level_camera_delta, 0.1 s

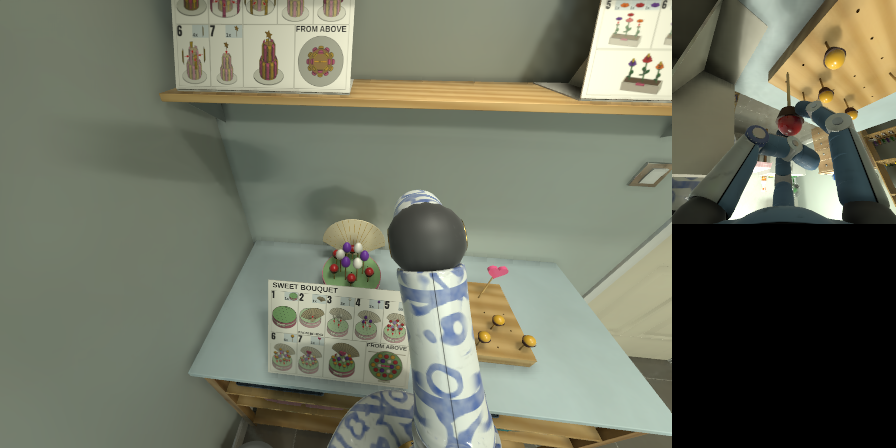R 263 615 416, 25 92 -31, 97 -23 8, 36, tips 0 28 103, 21 11 151, -23 11 151. Base. Camera 1629, 0 64 77, 100 0 0

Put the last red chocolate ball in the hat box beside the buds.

R493496508500481500485t500500500i494499498m506498498
